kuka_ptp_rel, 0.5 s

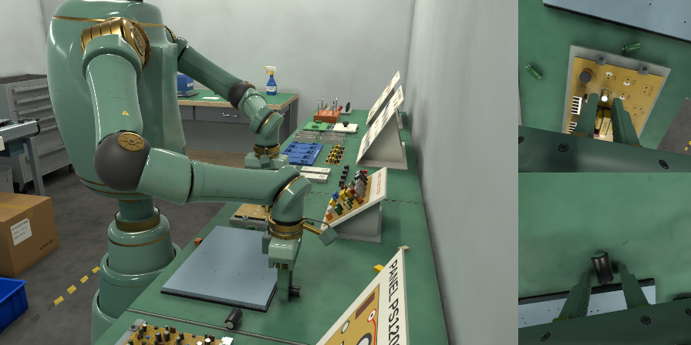R joints 21 60 -37 94 86 -91 66, 385 -421 818, 0 0 -100, -28 -96 0, 38. L joints 63 -1 -89 83 91 -108 8, 374 -69 868, 2 3 -100, -94 34 -1, 20. Torso joints 389. Base. Camera 297 -1138 1306, 5 95 -32, 100 -5 0

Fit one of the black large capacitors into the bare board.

R: PTP_REL {A1 0.10, A2 0.18, A3 -0.01, A4 0.28, A5 0.31, A6 -0.27, A7 -0.01}
R: GRIP(16.0)
L: PTP_REL {A1 0.15, A2 0.00, A3 0.04, A4 0.11, A5 0.23, A6 -0.16, A7 0.14}
